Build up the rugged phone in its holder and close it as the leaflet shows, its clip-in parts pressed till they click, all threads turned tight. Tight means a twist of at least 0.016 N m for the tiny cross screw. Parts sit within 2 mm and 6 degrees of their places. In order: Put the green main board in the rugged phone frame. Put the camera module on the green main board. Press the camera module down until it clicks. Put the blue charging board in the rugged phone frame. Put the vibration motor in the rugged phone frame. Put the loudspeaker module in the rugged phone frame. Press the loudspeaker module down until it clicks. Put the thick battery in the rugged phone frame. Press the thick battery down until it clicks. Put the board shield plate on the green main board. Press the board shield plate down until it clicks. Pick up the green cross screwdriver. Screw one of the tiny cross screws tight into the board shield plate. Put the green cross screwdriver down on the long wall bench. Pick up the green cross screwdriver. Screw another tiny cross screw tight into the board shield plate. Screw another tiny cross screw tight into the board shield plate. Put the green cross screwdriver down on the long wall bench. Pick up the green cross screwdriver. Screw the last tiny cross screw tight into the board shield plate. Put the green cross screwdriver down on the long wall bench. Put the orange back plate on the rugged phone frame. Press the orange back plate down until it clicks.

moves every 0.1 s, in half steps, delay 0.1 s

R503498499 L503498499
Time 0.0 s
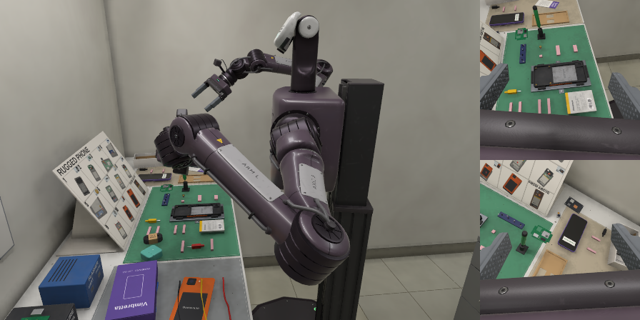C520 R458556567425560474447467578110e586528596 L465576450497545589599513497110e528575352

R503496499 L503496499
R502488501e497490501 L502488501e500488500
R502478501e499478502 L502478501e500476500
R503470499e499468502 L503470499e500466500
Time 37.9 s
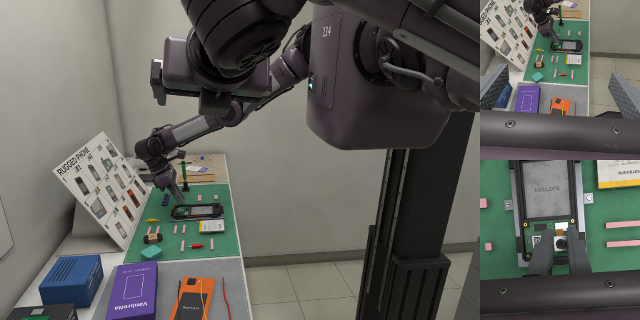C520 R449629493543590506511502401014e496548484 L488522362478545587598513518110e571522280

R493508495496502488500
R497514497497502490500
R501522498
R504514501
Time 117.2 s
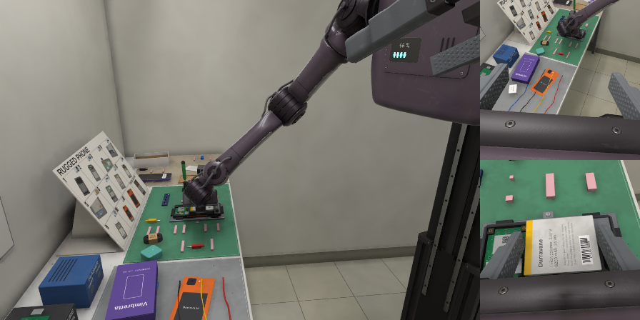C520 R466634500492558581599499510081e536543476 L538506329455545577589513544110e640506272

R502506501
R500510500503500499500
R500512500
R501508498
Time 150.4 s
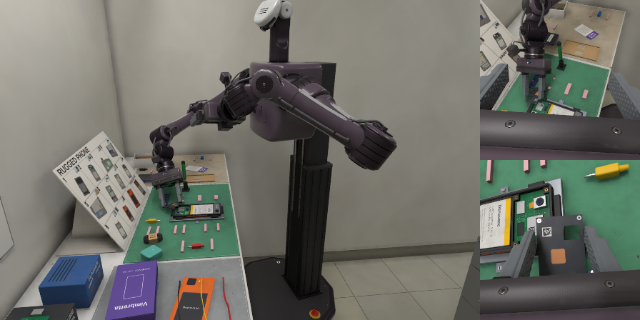C520 R438638504525569432404525490052e451576618 L478558485457545578590513542110e578558427

hold
R502478501
R503460499502500501500
R512460490507500509500
R525472479512498519500
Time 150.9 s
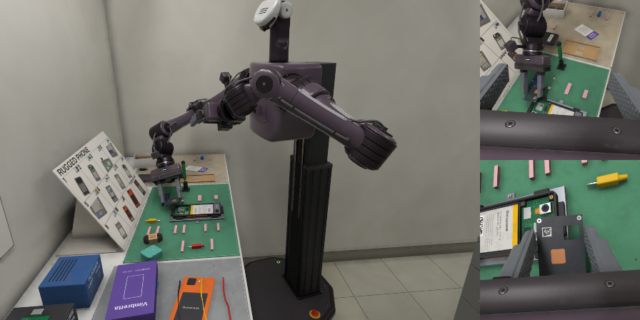C520 R439632503523572434403522491052e450574617 L478558485457545578590513542110e578558427

R534486472515498523500
R534494466516498525500
R533500468519496524500
R529504474518496522500
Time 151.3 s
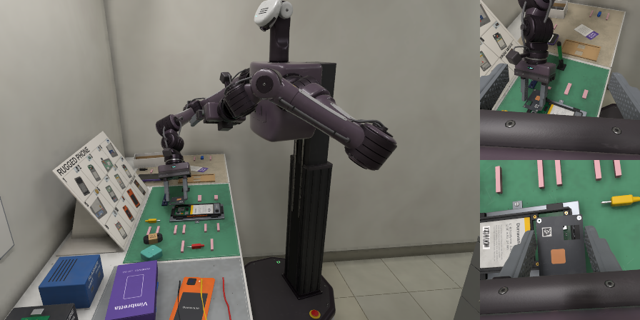C520 R445630496512581443401507490052e448572611 L478558485457545578590513542110e578558427

R518516487510498512500
R507526498
R501518503
hold
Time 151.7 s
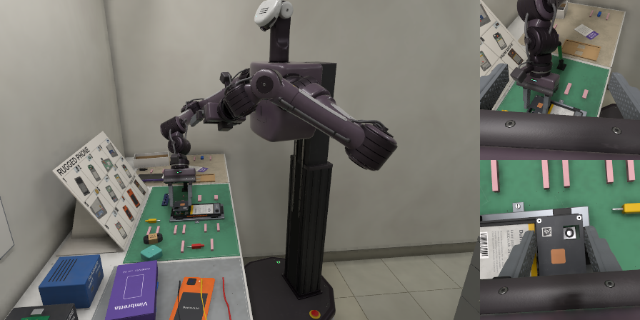C520 R448635493506586449401501489052e447572604 L478558485457545578590513542110e578558427

hold
R504498501499500502500
hold
hold
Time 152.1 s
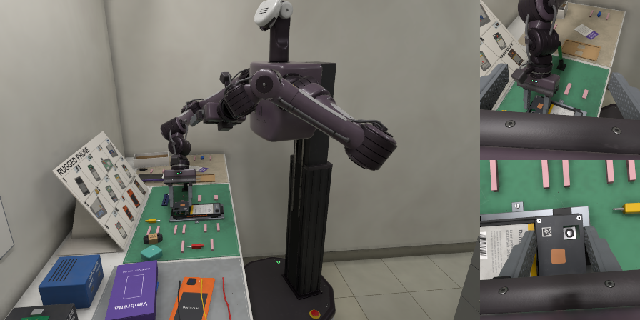C520 R448635493506585448401500489052e447573604 L478558485457545578590513542110e578558427

R501504503
R504510501498500499500
R504512501
R501512503
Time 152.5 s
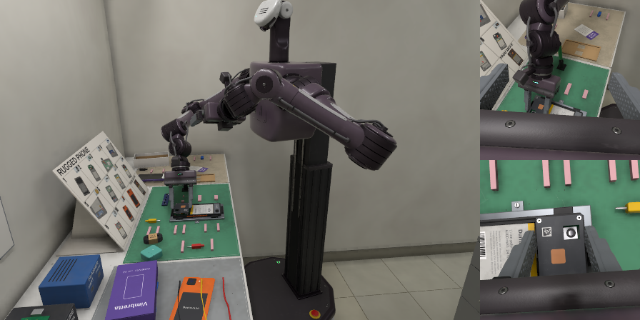C520 R448636493506585448401500489052e447573604 L478558485457545578590513542110e578558427

R501508503
hold
hold
R501496503
R501492503
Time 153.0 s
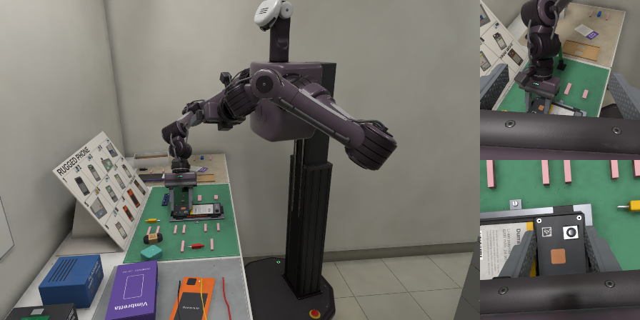C520 R448638493506585448401500489052e448574604 L478558485457545578590513542110e578558427

hold
R502494501
R501498503
R501500503500498500500
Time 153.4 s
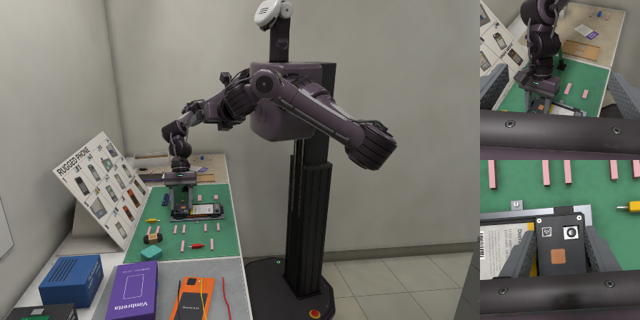C520 R448637493506585448401500489052e448574604 L478558485457545578590513542110e578558427

R501502503
R502504501
R501504503
R501504503
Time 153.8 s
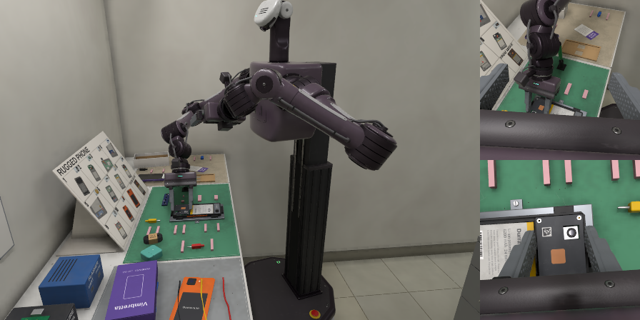C520 R448638493506585448401500488052e448574604 L478558485457545578590513542110e578558427

hold
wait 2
R501500503503502499500
R503500503
hold
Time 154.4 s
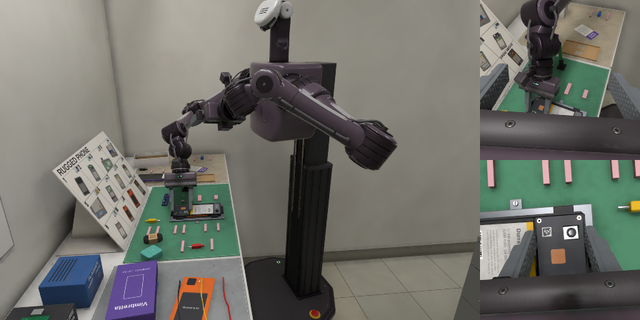C520 R448638493506585448401500489052e448574603 L478558485457545578590513542110e578558427

hold
hold
R501500503498500499500
R501498503
hold
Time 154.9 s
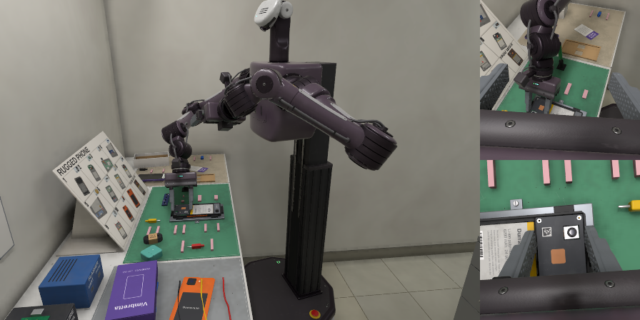C520 R449638493506585448401500489052e448574604 L478558485457545578590513542110e578558427

hold
hold
R502496501
R502492501
R502490501
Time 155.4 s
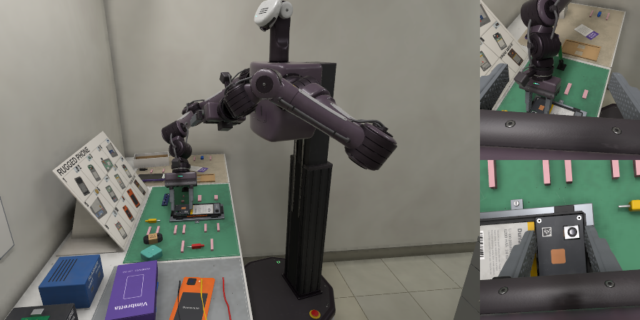C520 R449637493506585448401501489052e448574604 L478558485457545578590513542110e578558427

R501492503500498500500
hold
hold
R502502501
